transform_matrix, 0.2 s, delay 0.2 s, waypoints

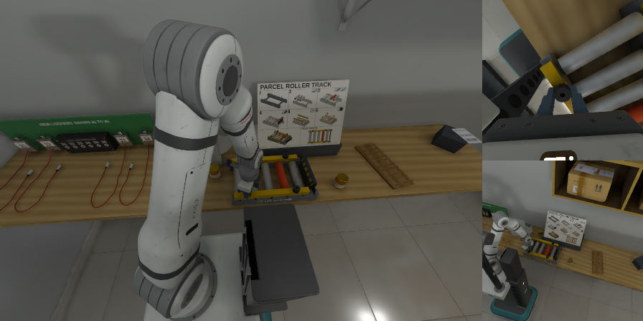R -146 -300 87, 0 1 -100, -44 -90 -1, 28. Base. Head -95 50. Camera -84 74 746, -6 -64 -77, -100 9 0
matrix: 0.896 -0.444 -0.001 -0.146 -0.444 -0.896 0.007 -0.300 -0.004 -0.006 -1.000 0.087; gripper: 0.028
base: 0.000 0.000 0.000
head: -1.662 0.879

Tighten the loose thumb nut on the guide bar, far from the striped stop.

matrix: 0.438 -0.899 -0.010 -0.145 -0.899 -0.438 0.001 -0.299 -0.005 0.009 -1.000 0.087; gripper: 0.024
head: -1.655 0.876
